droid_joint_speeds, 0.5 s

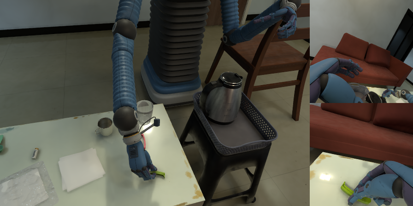R joints 59 21 -20 34 51 -42 10, 1020 -425 14, 9 45 -89, 95 -31 -6, 1, tips 16 27 145, 16 50 141, 6 36 78, -8 31 67. L joints 27 8 4 120 55 -71 44, 710 130 411, 12 -93 -34, -99 -10 -9, 116, tips 15 27 139, 23 -111 142, 6 -111 142, -11 -111 137. Torso joints 206. Camera 1429 -559 742, -72 22 -66, 26 97 4

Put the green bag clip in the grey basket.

[-0.05, 0.07, -0.01, 0.27, -0.09, -0.16, 0.20, 1.00, -0.001, -0.015, 0.000, -0.002, 0.013, 0.006, 0.002, 0.002, -0.005, 0.000, 0.003, -0.013, 0.00, 0.00, 0.00, 0.00, 0.00, 0.00, 0.00, 0.00, 0.000, 0.000, 0.000, 0.000, 0.000, 0.000, 0.000, 0.000, 0.000, 0.000, 0.000, 0.000, 0.000]
